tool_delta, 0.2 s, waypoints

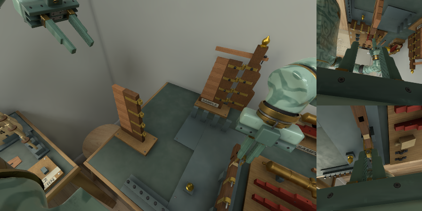R 233 350 157, -17 95 -27, 84 0 -55, 10. L -192 128 339, 59 71 -38, 54 0 84, 40. Base. Camera 486, 0 71 70, 100 0 0

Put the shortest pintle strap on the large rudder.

R501499502500500500490 L500500500 B500500500
